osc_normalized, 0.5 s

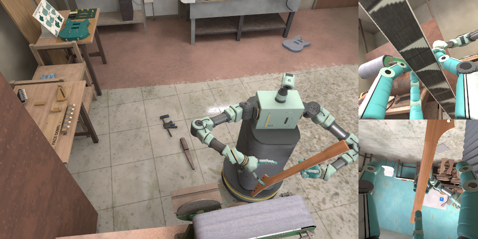R 442 -145 970, 9 84 -54, -91 28 29, 142, tips 0 -82 147, 71 41 147, -71 41 147. L 441 78 986, 18 -80 57, -98 -13 12, 36, tips 0 43 149, 9 -15 148, -10 -15 148. Base. Camera 1232 -608 2339, -66 -3 -75, -1 100 -3

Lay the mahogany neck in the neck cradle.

[-0.159, 0.656, 0.122, 0.000, -0.204, 0.477, -1.00, 0.000, 0.000, 0.000, 0.000, 0.000, 0.000, 0.000, 0.000, 0.000, 0.001, 0.004, -0.001, 0.000, 0.000, 0.000, 0.70, 0.000, 0.000, 0.000, 0.000, 0.000, 0.000, 0.000, 0.000, 0.000, 0.000, 0.000, 0.000]
